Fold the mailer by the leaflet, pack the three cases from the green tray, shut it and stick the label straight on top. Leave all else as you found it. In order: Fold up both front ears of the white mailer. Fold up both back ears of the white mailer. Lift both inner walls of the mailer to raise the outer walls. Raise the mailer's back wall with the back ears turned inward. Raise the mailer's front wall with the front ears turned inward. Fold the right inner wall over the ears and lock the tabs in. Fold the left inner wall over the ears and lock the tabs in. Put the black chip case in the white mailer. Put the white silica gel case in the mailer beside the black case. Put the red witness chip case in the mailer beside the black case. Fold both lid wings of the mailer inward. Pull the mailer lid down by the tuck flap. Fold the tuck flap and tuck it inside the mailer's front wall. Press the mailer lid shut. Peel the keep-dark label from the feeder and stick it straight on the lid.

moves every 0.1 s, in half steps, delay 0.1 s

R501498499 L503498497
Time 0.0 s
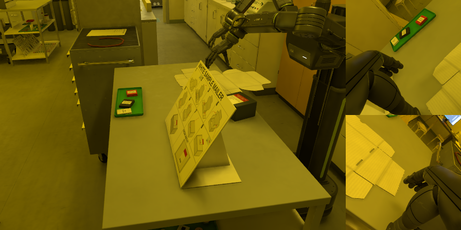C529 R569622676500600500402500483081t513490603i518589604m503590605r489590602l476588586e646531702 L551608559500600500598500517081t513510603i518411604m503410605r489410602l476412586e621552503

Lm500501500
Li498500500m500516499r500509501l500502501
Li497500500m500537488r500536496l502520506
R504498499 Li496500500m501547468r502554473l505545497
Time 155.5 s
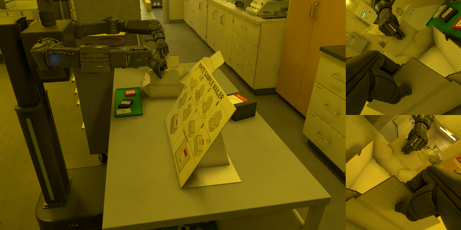C529 R484625569521595521515476596000t511533603i520540605m505543606r491535547l482535543e435572474 L485624626520596479490524597000t512464603i520457605m505454606r492464547l482465543e407588685

R499496525472506505500e520462544 L497496470525496504500e523462481
R499498523477506505500e520462553 L498498474521496502500e520468481
R498498518484504504500 L498498480516496502500
hold
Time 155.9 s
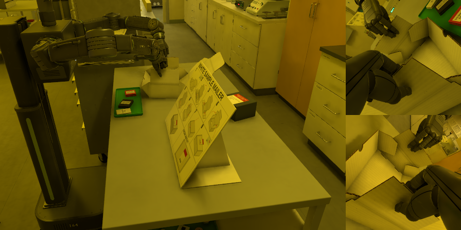C529 R484624573519598504518493598000t511533603i520540605m506543606r491536547l482535543e440562484 L485624621519598495487508599000t512464603i520457605m505454606r492464547l482465543e411581682

R498498504
Rm497476482
R497500494504500499500 L497498503496500498500
R496500482513498496500 L498500516487502498500
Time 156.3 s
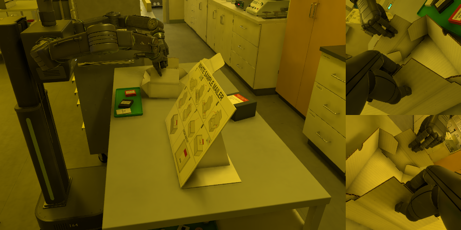C529 R484624574518598501519495598000t511533603i520540605m506543606r491536547l482535543e441560487 L485624621518598497487505599000t511464603i520457605m505454606r492464547l482465543e412580681

R497502470520496495500 L498500527480504497500t511463474m498524482
R497502465526496495500 L499502534476504498500
R497506459527494497500 L499504540473504495500
R496512452530494494500 L500508550470504495500
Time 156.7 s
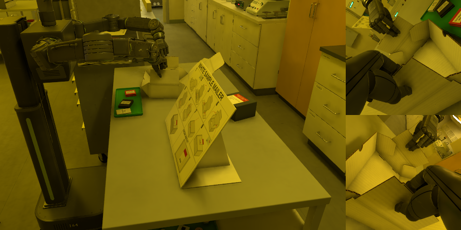C529 R484624569521597515516481597000t511533603i520540605m505543606r491536547l482535543e437567477 L485624626520597483489519598000t512464603i520457605m505454606r492464547l482465543e408585684

R496518443530494494500 L500514555470506495500
R496520440528496495500 L500520558472504496500
R497524442521496496500 L500522555479504498500
R497526448t510538475m497475481 L500524550
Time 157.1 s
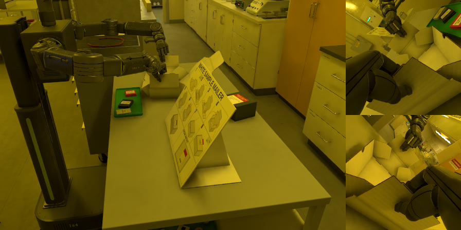C529 R484627561523593530513467593000t511533603i520541605m505543606r491536547l482535543e431577468 L485627634521592468493534594000t513464603i520457605m505454606r492464547l482465543e405591686

R496528452 L500528547
R496528455 L500532544e500508497
R498524463 L500526535
R498514477 L498514521
